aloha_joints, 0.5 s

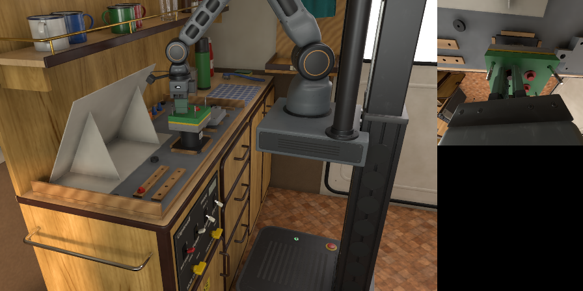R joints -22 25 114 0 41 4, 443 153 951, 0 0 -100, 31 -95 0, 11. Torso joints 537. Base. Camera -80 1121 1341, 34 -83 -44, -93 -37 -2
[-0.381, 0.436, 1.993, 0.000, 0.713, 0.063, 0.11, 0.537, 0.000, 0.000, 0.000]

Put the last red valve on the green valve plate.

[-0.381, 0.427, 1.992, 0.000, 0.722, 0.064, 0.27, 0.537, 0.000, 0.000, 0.001]
